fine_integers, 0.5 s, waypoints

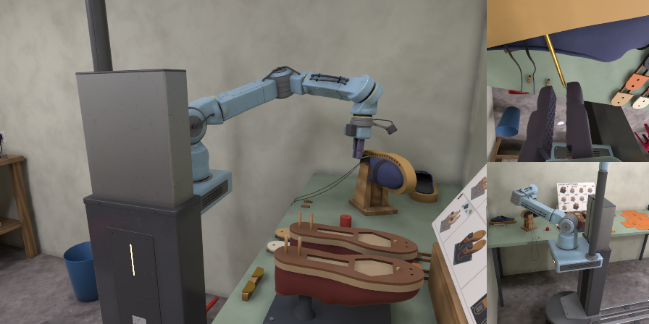R 226 -520 992, -9 3 -100, -86 -50 6, 12. Base. Camera -826 -557 1222, 90 36 -24, 37 -93 -2
22623,-51985,99236,27023,-15627,-1510,1200,0,0,0

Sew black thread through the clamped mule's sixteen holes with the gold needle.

24900,-56184,99661,26811,-15545,-682,1200,-13,-1,0
